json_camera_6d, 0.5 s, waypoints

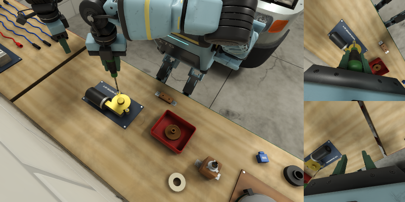R -350 -221 680, -3 53 85, -58 -70 42, 46. L -137 -119 589, -4 51 86, 100 0 4, 29. Base. Camera 1494, 3 -53 -85
{"right": {"position": [-0.350, -0.221, 0.680], "rotation": [-0.817, 0.475, -0.327, -0.575, -0.703, 0.419], "gripper": 0.046}, "left": {"position": [-0.137, -0.119, 0.589], "rotation": [-0.019, -0.857, 0.514, 0.999, 0.002, 0.040], "gripper": 0.029}, "base": [0.000, 0.000, 0.000]}

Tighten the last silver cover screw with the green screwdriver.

{"right": {"position": [-0.350, -0.220, 0.680], "rotation": [-0.818, 0.474, -0.326, -0.574, -0.706, 0.415], "gripper": 0.046}, "left": {"position": [-0.137, -0.114, 0.596], "rotation": [-0.073, -0.857, 0.510, 0.997, -0.045, 0.067], "gripper": 0.000}, "base": [0.000, 0.000, 0.000]}
